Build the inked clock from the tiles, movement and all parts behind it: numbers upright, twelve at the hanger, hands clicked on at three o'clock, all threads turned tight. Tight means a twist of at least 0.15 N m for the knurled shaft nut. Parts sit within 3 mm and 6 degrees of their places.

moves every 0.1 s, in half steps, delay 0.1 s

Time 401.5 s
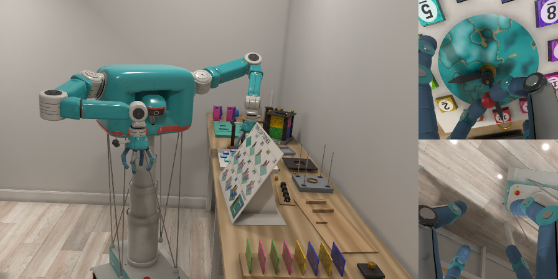C516 R439634596500600500513500599067t500460623i541500623m500540623r460500623e368576586 L557642715500600501445499584009t500511610i575500622m500489610r425500622e558548775

hold
hold
L501498502
hold
L496502501
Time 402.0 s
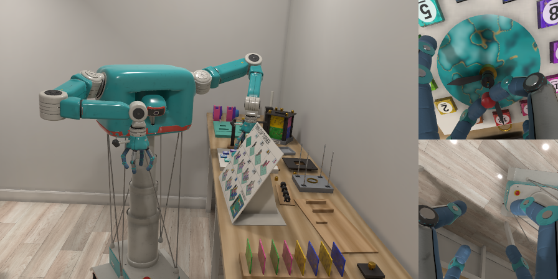C516 R439634596500600500513500599067t500460623i541500623m500540623r460500623e368576586 L557643715500600500445500584009t500511610i575500622m500489610r425500622e559548774

L491512503
L491514503497502499500
L494506502
L498500501500500500500
hold
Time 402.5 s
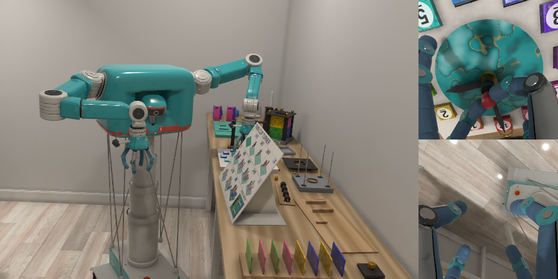C516 R439634596500600500513500599067t500460623i541500623m500540623r460500623e368576586 L555645715500600499446501584009t500511610i575500622m500489610r425500622e559549774

hold
L500498500
L500502500
L500508500
L500510500
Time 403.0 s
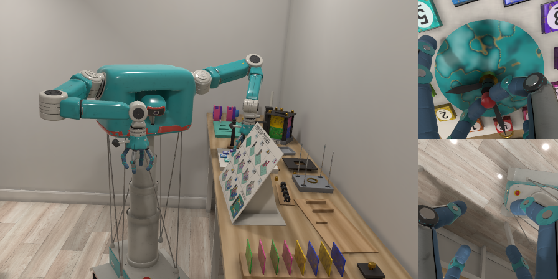C516 R439634596500600500513500599067t500460623i541500623m500540623r460500623e368576586 L556646715500600500446500584009t500511610i575500622m500489610r425500622e560550773

hold
hold
L499498503
hold
Lt500497498m500505497
